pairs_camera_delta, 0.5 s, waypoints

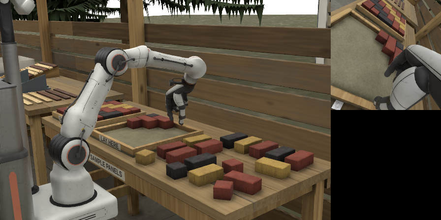R 50 41 1939, 3 97 26, -51 -20 83, 38, tips 21 25 177, 21 107 178, 9 62 105, -14 57 94, -30 56 84. Base. Camera 630, -3 -97 -25

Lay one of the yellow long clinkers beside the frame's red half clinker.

position x=+95 y=+39 z=-88 rotation rx=-0.7 ry=+2.2 rz=+0.6 grip=-1 thumb thumb_x=+0 thumb_y=+1 thumb_z=+0 index index_x=+0 index_y=+0 index_z=+0 middle middle_x=+0 middle_y=+0 middle_z=+0 ring ring_x=+0 ring_y=+0 ring_z=+0 little little_x=+0 little_y=+0 little_z=+0 | base forward=+0 left=+0 turn_left=+0.0
